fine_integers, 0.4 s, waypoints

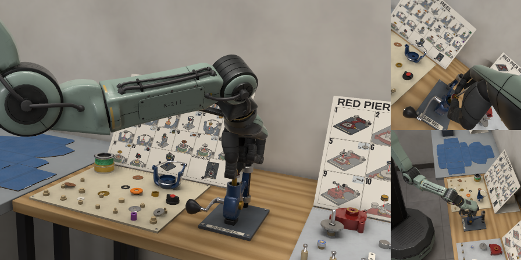R 704 156 113, 1 2 -100, 64 77 2, 6, tips 23 38 129, 24 72 131, 8 54 78, -13 51 70. Base. Camera 360 -660 440, 28 93 -25, 96 -28 5
70401,15602,11295,10720,29445,313,577,2285,3786,12907,2434,7191,13119,842,5355,7820,-1322,5107,6953,0,0,0

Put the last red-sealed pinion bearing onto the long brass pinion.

70415,15619,9595,10714,29427,323,0,2231,4216,12685,2403,6864,12882,841,5306,7885,-1319,5019,6947,9,-1,2
